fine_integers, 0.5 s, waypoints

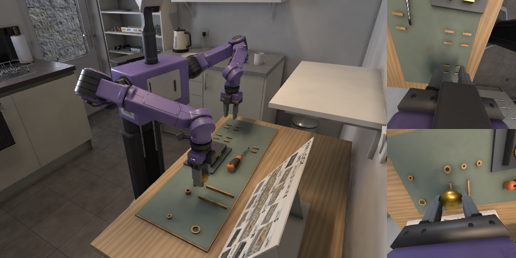R 550 -230 110, 0 0 -100, -21 98 0, 47. L 364 203 117, 0 0 -100, -99 -14 0, 37. Base. Camera 983 -720 679, -59 63 -50, 74 67 -3
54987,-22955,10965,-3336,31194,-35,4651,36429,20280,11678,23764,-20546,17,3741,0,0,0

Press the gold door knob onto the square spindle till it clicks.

46012,-9458,14425,-3344,31247,25,3651,36410,20296,11687,23769,-20551,35,3741,8,1,-2
